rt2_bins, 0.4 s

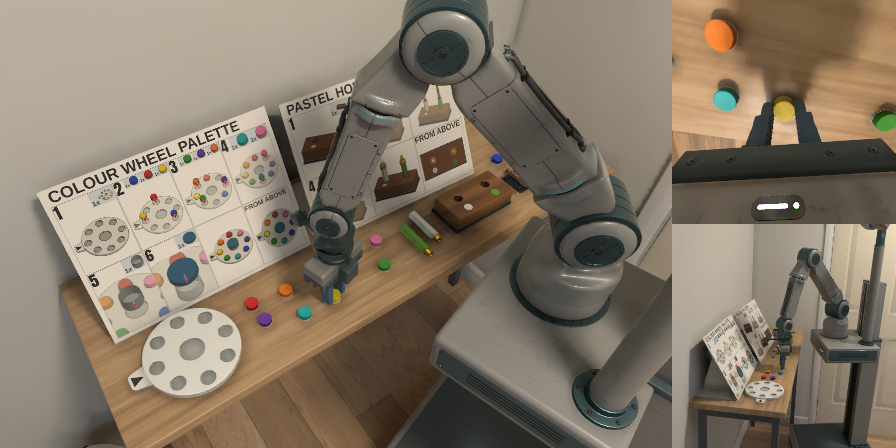R 394 197 22, 0 0 -100, 0 -100 0, 24. Base. Camera -2 668 893, 43 -52 -74, -77 -64 0

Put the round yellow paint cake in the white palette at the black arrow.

0 128 128 155 128 128 128 255 128 128 128
